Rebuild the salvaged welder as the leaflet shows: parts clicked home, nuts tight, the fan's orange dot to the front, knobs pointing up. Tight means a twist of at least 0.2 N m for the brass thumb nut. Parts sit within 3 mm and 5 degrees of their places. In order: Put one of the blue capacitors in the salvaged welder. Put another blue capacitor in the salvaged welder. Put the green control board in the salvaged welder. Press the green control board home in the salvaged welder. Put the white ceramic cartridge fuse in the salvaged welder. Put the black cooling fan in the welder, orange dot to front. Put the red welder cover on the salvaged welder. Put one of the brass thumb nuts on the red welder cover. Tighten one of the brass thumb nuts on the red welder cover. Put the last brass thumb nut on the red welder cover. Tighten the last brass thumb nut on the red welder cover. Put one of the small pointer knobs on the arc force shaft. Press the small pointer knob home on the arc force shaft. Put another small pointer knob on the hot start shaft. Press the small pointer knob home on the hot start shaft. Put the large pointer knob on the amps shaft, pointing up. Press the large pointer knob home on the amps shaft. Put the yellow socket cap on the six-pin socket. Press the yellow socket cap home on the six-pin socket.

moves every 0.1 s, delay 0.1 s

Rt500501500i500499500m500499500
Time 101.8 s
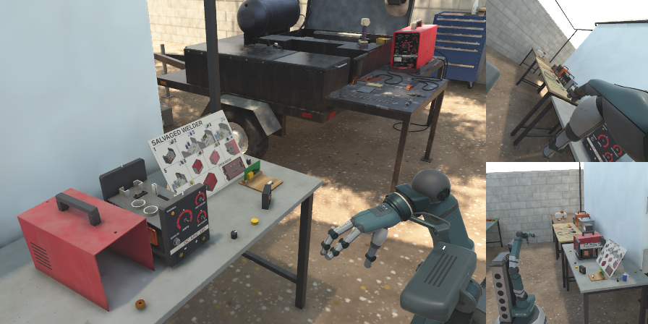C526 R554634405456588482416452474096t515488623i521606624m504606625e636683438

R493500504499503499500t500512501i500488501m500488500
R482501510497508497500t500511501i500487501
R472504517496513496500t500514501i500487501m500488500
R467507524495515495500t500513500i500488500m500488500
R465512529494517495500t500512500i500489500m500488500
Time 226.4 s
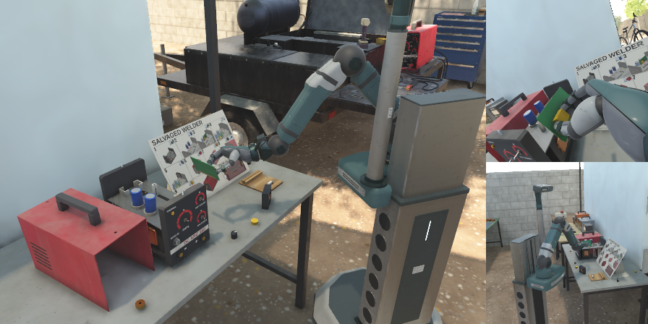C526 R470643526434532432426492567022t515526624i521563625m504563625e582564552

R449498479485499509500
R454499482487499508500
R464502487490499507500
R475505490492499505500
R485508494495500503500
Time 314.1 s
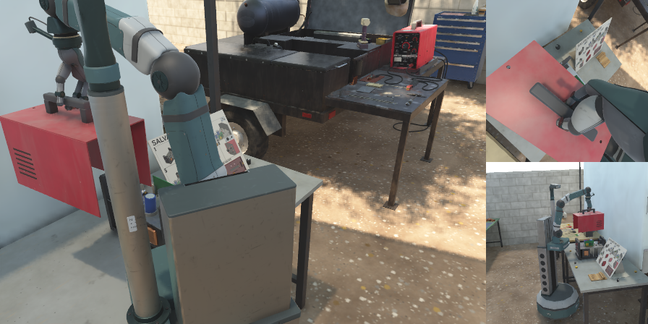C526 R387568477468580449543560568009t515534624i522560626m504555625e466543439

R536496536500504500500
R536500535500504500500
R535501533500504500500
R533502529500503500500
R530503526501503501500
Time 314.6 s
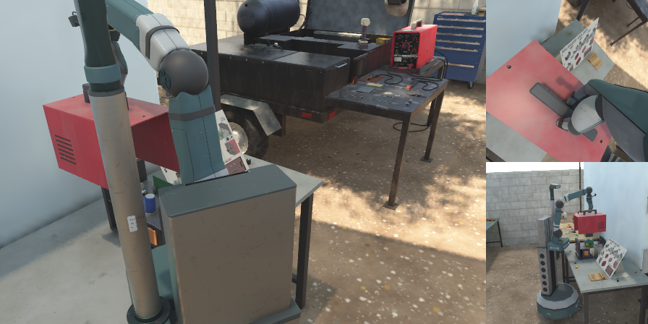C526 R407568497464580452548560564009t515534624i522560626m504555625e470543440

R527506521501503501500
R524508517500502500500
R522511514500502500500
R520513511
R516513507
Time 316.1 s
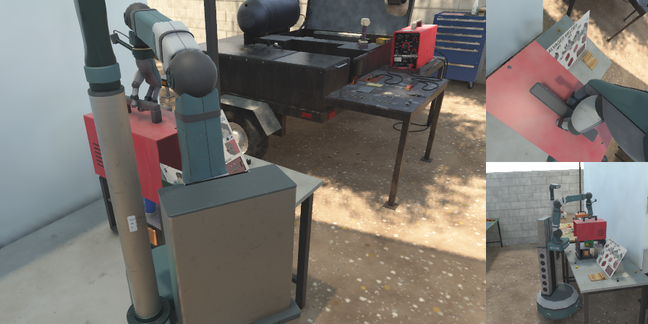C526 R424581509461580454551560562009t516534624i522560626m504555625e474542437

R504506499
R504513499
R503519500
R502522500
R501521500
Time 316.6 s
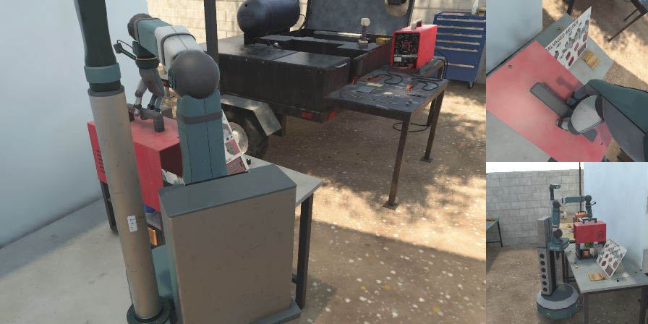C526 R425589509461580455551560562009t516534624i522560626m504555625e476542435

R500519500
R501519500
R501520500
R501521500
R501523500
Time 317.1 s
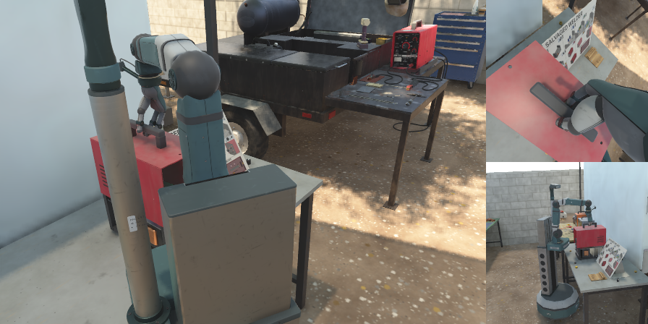C526 R425602509461580455551560562009t516534624i522560626m504555625e476542434

R501525500
R500526501
R500526501
R501525500
R501523500
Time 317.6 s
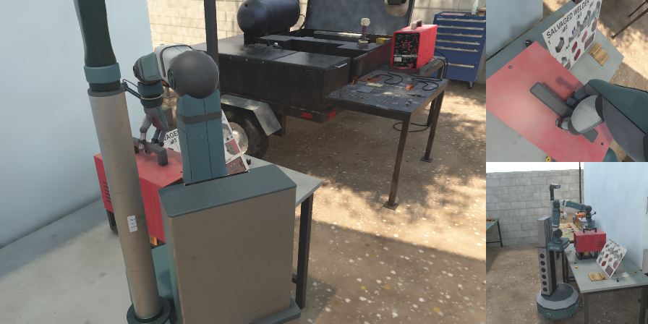C526 R424615509461580454551560562008t516534624i522560626m504554625e475542435

R501520500i498484494
R501514501
R501507501
R501502500t502513496i500486495
hold
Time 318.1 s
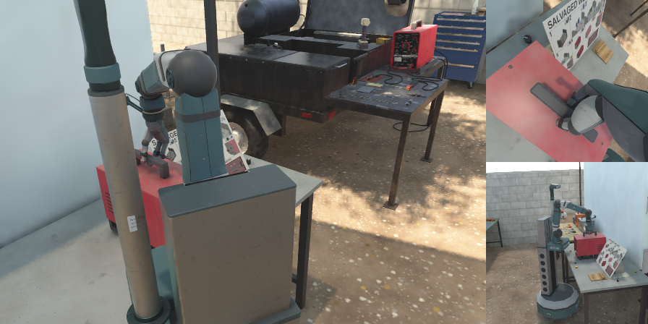C526 R424626509461580455551560562008t515534624i520559625m504554625e474542437

hold
hold
R501497501
R500499501501499500500
R499501501
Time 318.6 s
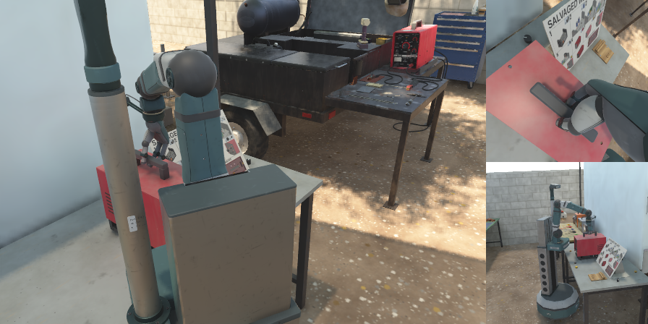C526 R424626509461580455551560562008t515534624i521559625m504554625e474542437

R499502500
R500502500
R501502500
R501502500
R501502500
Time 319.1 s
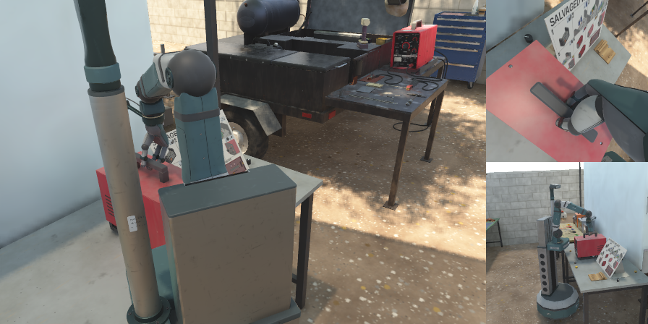C526 R423629509461580455550560563008t516534624i521560625m504554625e474542438

R501501501
R501502501
R501502501
R501502500
R501502500
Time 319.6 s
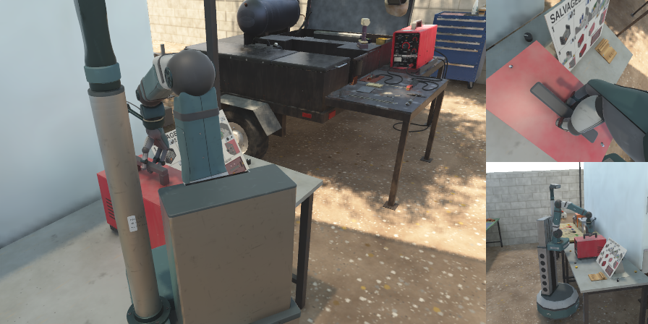C526 R423632509461580455550560563008t516534624i521560626m504554625e473542439

R501502500
R501502500
R501502500
Ri499486495
R501497501
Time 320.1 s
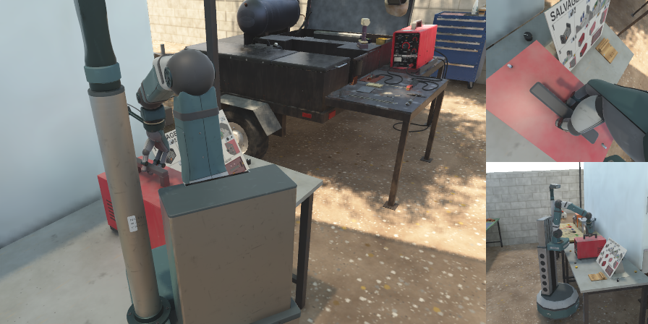C526 R423634509461580455550560563007t516533624i521557625m504552624e473542440

hold
hold
R501497500
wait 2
Rt501514496i499488496
R500500499500500500500t500507498i500494498m500498498
Rt500499500i500499500m500501500
R501499500t500497500i500502500m500503500
Rt500496500i500504500m500504500
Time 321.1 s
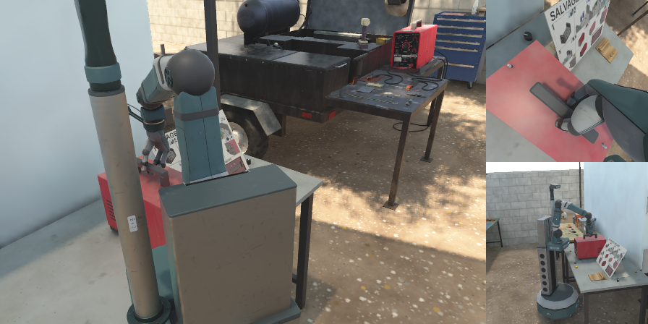C526 R423634509461580455550560563010t516531624i521559625m504553624e473542440

Rt500489500i500511500m500516500
R501498500t500481499i500522499m500525500
R503494503500501500500t500486500i500517500m500521501
R506488506500503500500t500493500i500509500
R509482510500504500500
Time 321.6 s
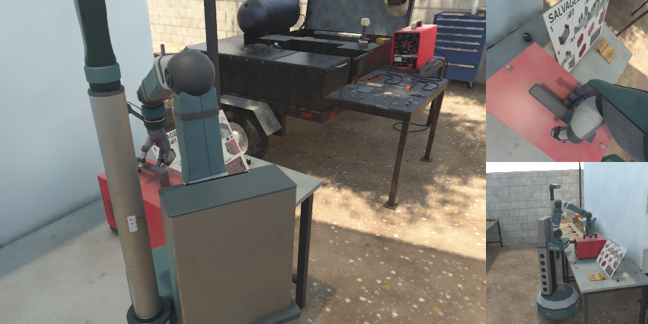C526 R424632510461580455551560562049t516514624i521579625m504578625e473542439

R510479511500504500500
R506486508
R502494503500501500500
hold
R500500500
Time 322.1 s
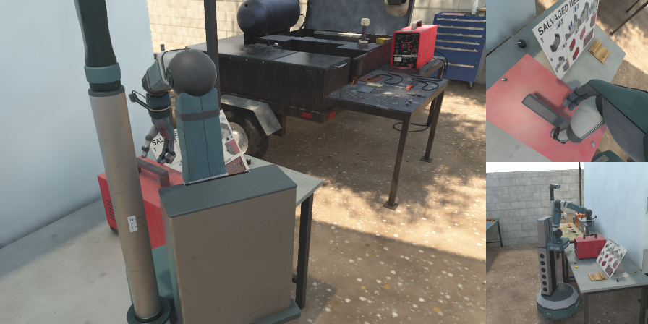C526 R427625514459580457553560560050t515514624i521579625m504580625e474542439

hold
hold
hold
R501500500
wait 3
Rt500499500i500501500m500499500
Rt500494501i499508501m500490497
Rt500485501i497517501m501471479
Rt500478499i495522499m502466459
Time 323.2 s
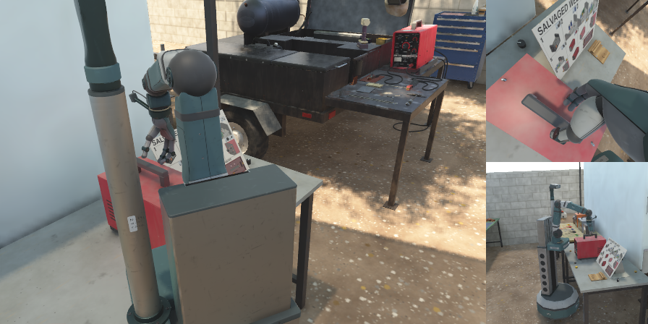C526 R428625514458580457554560560053t515511625i521584626m504573623e474542439

Rt500480498i495518497m501478460
Ri498510498m501492474
Ri499504499m501499488
Rm500499494
Rm500500496
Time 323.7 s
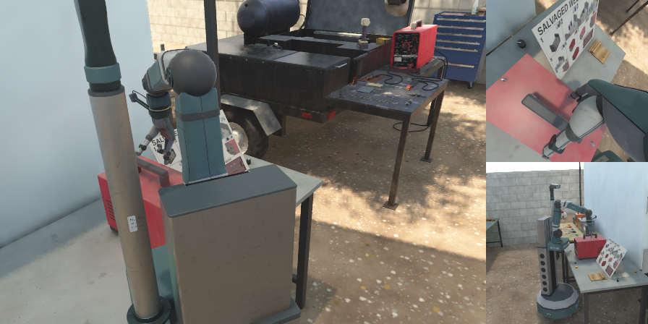C526 R428625514458580457554560560072t515488623i516606624m506544577e474542439

R500494504502499501500t500515501i500489501
R501484511507497503500t500516501i500483501
R502474518511494504500i500484501
R502467523514492505500t500511500i500487500
R502464526516492505500t500513500i500486500
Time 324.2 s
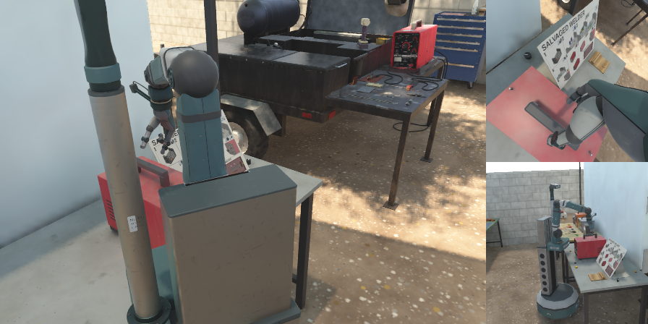C526 R428617519457583464547554569048t515504624i516589625m506544575e475542437

R502463526517492504500t500504500i500498500
R503465524517492503500t500508500i500494500m500500498
R502468522516492502500t500503500i500496500m500500499
R501473519514494501500
R501478515511495501500t500503500m500500501
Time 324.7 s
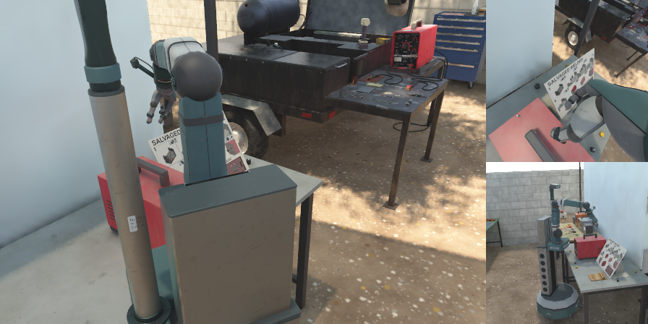C526 R429599533456588483532533589031t515515625i516577625m506544573e477542432

R501486510507497500500i500497500
Rt500510499i500490499m500500498
R500499501501500500500t500503500i500497500m500499500
Rt499500500i500502500m500500501
Rt500497500
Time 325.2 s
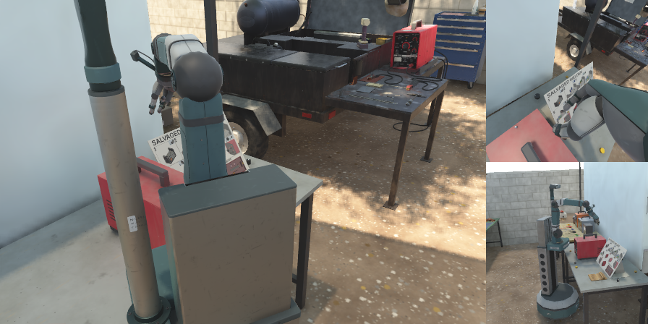C526 R429594537457589489529525592021t515521624i516571625m506543573e477542431

Ri499503500 B497500503
Rt500499500 B489500511
B478500523
B466499536
B455498548
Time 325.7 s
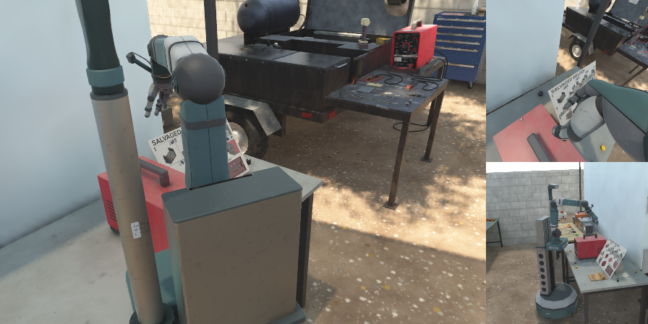C526 R427595531457589487526526593026t515518624i515575625m506544575e479542427

R500499498 B446497557
B440497561
B435496565
B433496569
B433496569
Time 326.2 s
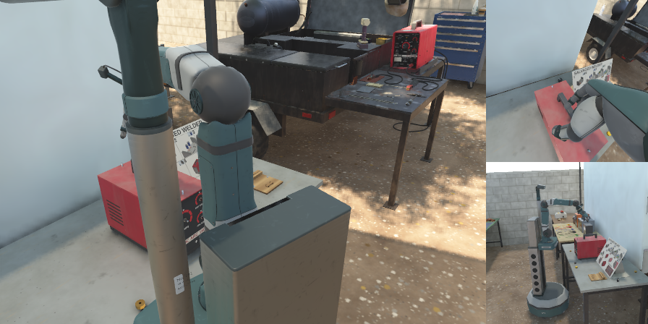C526 R418595486461589478504526597026t515518624i515575625m506544575e491542400

B436496565
B441496560
R499500501500500500500 B448497553
B457498543
R499501501 B467498533
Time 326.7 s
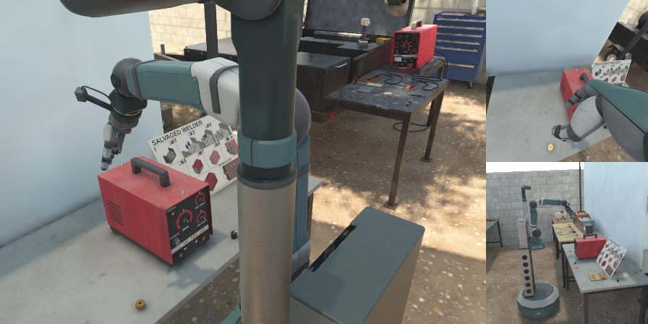C526 R420594442467589470482525595026t515518624i515575625m506544575e511542374

R499501501 B478499521
R499501501 B490499508
R499501502
R499501502
hold
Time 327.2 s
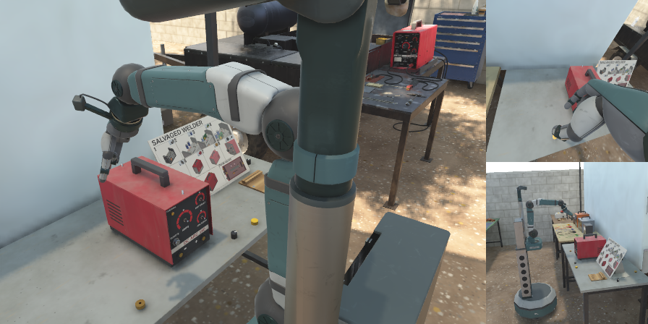C526 R422595433469589468477525594026t515518624i515575625m506544575e518542367

hold
hold
hold
R501516500502496499500 B500500500
R501533500505492498500
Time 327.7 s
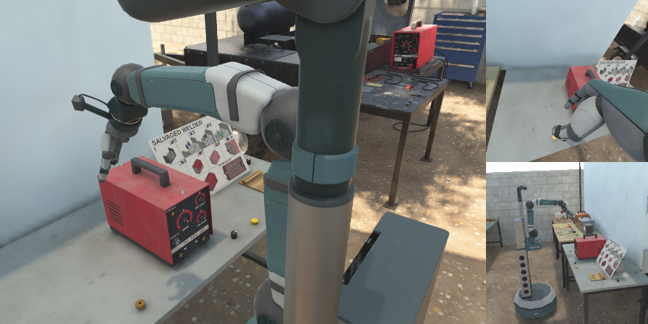C526 R422594433469589468477525594026t515518624i515575625m506544575e518542367

R501546501506489498500
R502553501507488497500
R502556501508487497500
R502557501509486497500
R503557501509486496500
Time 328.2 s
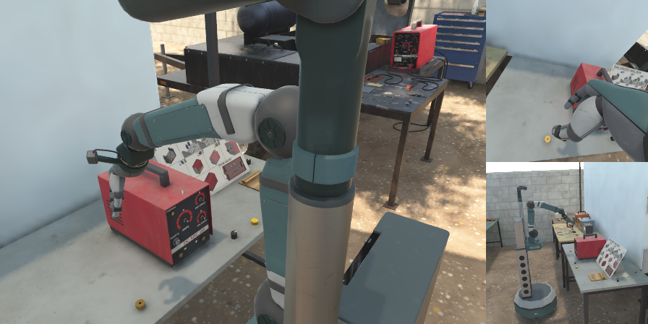C526 R423622433480595474458515589026t515518624i515575625m506544575e516542369

R503558500508486496500
R502558500508487496500
R502558500509487497500
R503557501509486497500
R503556500509487496500
